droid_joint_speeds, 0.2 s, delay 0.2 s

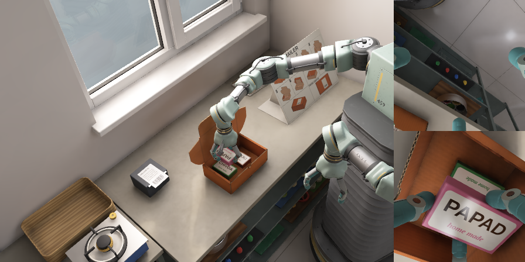R joints 78 36 -80 67 115 -108 135, 602 -290 120, -2 0 -100, 34 -94 -1, 61, tips 0 -37 146, 34 20 146, -34 20 146. L joints 95 28 -91 118 129 -108 35, 415 84 223, 0 0 -100, -1 100 0, 113, tips 0 65 147, 56 -32 146, -56 -32 146. Torso joints 372. Base. Camera 1010 659 1291, -21 -68 -70, -90 41 -13

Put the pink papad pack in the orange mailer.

[-0.16, -0.07, 0.02, -0.15, -0.18, 0.20, -0.17, 0.67, 0.000, -0.005, 0.001, 0.010, 0.003, 0.002, -0.010, 0.005, 0.002, 0.00, 0.00, 0.00, -0.01, 0.00, 0.00, -0.01, 0.20, 0.000, 0.000, 0.000, 0.000, 0.000, 0.000, 0.000, 0.000, 0.000, 0.000, 0.000, 0.000, 0.00]
